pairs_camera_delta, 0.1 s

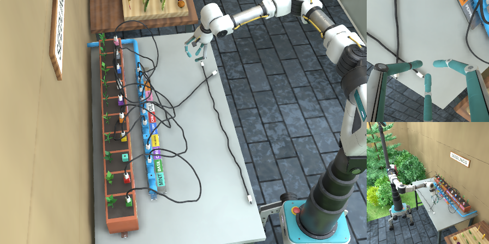R 53 -311 1988, -22 45 87, -41 -85 33, 26, tips 0 -20 200, 17 10 200, -17 10 199. Base. Camera 2294, 0 -62 -78

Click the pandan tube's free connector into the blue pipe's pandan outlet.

position x=+43 y=-17 z=+20 rotation rx=-1.6 ry=+0.8 rz=-10.3 grip=-1 thumb thumb_x=+0 thumb_y=+0 thumb_z=-1 index index_x=+0 index_y=+0 index_z=+0 middle middle_x=+0 middle_y=+0 middle_z=+0 | base forward=+0 left=+0 turn_left=+0.0
